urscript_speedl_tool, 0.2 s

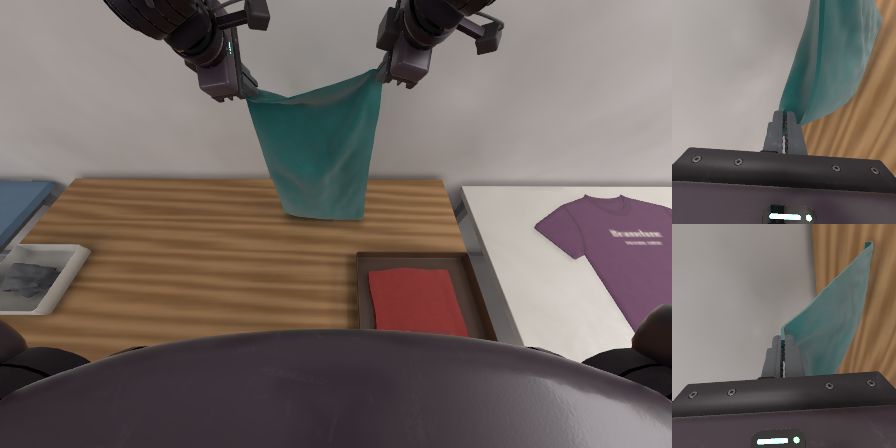R 87 197 452, -21 75 63, -14 62 -78, 3. L -162 219 450, 12 76 64, 8 63 -77, 3. Base. Head 0 57. Camera 716, 0 84 54, 100 0 0

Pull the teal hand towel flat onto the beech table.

speedl(in_tool([-0.228, -0.059, -0.014, 0.16, -0.08, 0.06]), a=5) # right
rq_move(254) # right
speedl(in_tool([-0.199, -0.112, -0.081, 0.25, -0.02, 0.06]), a=5) # left
rq_move(254) # left
set_base([0.000, 0.000, 0.00])
set_head([0.00, 0.00])
